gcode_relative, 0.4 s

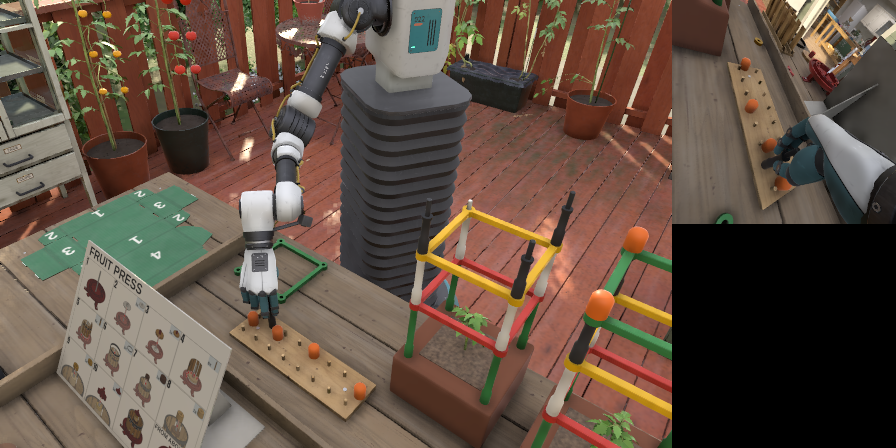R 500 -541 73, 0 0 -100, 97 -23 0, 7, tips 15 36 125, 24 57 126, 6 58 125, -10 40 66, -22 39 59. Base. Camera 1276 -650 869, -76 26 -59, 32 95 0

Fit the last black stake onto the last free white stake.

G91 G1 X3.1 Y6.6 Z43.4 A0.0 B0.0 C0.0 S0.0
M100 (thumb) 0.7 1.8 -1.3
M100 (index) -0.1 -2.1 -0.9
M100 (middle) 0.2 -1.0 -0.6
M100 (ring) 0.1 -0.1 -5.0
M100 (little) 1.5 1.0 -4.3
